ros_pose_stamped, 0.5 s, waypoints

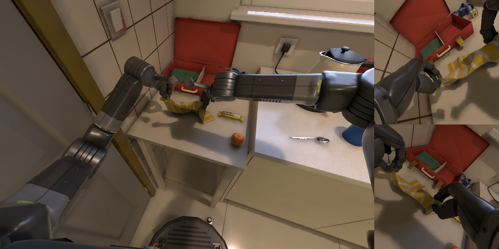R 560 -34 958, 6 18 -98, 100 -3 5, 0, tips 16 43 121, 23 56 124, 6 54 124, -10 43 56, -22 42 51. L 605 135 959, 5 -1 -100, -97 25 -5, 0, tips 17 -43 122, 24 -56 125, 6 -56 124, -10 -43 56, -22 -42 51. Base. Head 4 49. Camera 83 -4 1407, 63 6 -77, 8 -100 -1
right_pose: {position: {x: 0.5597, y: -0.0341, z: 0.9579}, orientation: {x: -0.712, y: -0.696, z: -0.083, w: 0.045}}
right_gripper: {position: 0.0000}
right_thumb: {thumb_x: 0.0161, thumb_y: 0.0431, thumb_z: 0.1215}
right_index: {index_x: 0.0229, index_y: 0.0562, index_z: 0.1244}
right_middle: {middle_x: 0.0060, middle_y: 0.0541, middle_z: 0.1236}
right_ring: {ring_x: -0.0100, ring_y: 0.0433, ring_z: 0.0557}
right_little: {little_x: -0.0219, little_y: 0.0420, little_z: 0.0510}
left_pose: {position: {x: 0.6051, y: 0.1347, z: 0.9589}, orientation: {x: -0.611, y: 0.791, z: -0.018, w: 0.019}}
left_gripper: {position: 0.0000}
left_thumb: {thumb_x: 0.0165, thumb_y: -0.0433, thumb_z: 0.1221}
left_index: {index_x: 0.0235, index_y: -0.0565, index_z: 0.1247}
left_middle: {middle_x: 0.0057, middle_y: -0.0564, middle_z: 0.1241}
left_ring: {ring_x: -0.0098, ring_y: -0.0426, ring_z: 0.0559}
left_little: {little_x: -0.0220, little_y: -0.0416, little_z: 0.0510}
base: {forward: 0.0000, left: 0.0000, turn_left: 0.000}
head: {pan: 0.077, tilt: 0.856}

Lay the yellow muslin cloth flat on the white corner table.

right_pose: {position: {x: 0.5595, y: -0.0299, z: 0.9581}, orientation: {x: -0.712, y: -0.696, z: -0.081, w: 0.043}}
right_thumb: {thumb_x: 0.0162, thumb_y: 0.0513, thumb_z: 0.1183}
right_index: {index_x: 0.0220, index_y: 0.0505, index_z: 0.1222}
right_middle: {middle_x: 0.0057, middle_y: 0.0497, middle_z: 0.1215}
right_ring: {ring_x: -0.0102, ring_y: 0.0436, ring_z: 0.0555}
right_little: {little_x: -0.0215, little_y: 0.0420, little_z: 0.0511}
left_pose: {position: {x: 0.6050, y: 0.1429, z: 0.9578}, orientation: {x: -0.613, y: 0.789, z: -0.019, w: 0.017}}
left_thumb: {thumb_x: 0.0166, thumb_y: -0.0533, thumb_z: 0.1181}
left_index: {index_x: 0.0228, index_y: -0.0514, index_z: 0.1232}
left_middle: {middle_x: 0.0055, middle_y: -0.0510, middle_z: 0.1214}
left_ring: {ring_x: -0.0099, ring_y: -0.0427, ring_z: 0.0556}
left_little: {little_x: -0.0217, little_y: -0.0416, little_z: 0.0510}
base: {forward: -0.0002, left: 0.0012, turn_left: 0.002}
